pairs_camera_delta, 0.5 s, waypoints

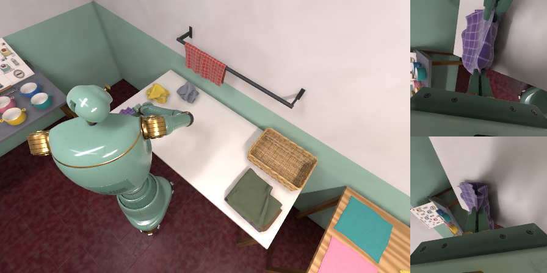R -519 -164 1492, -67 9 74, 52 77 37, 3. L -592 -88 1445, -45 -12 89, 52 77 37, 3. Base. Camera 1288, 6 -51 -86

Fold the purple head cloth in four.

R: position x=+23 y=+32 z=+15 rotation rx=-0.6 ry=+0.4 rz=-0.3 grip=-2 | L: position x=+23 y=+32 z=+15 rotation rx=-0.5 ry=+0.4 rz=-0.4 grip=-2 | base forward=+0 left=+0 turn_left=+0.0
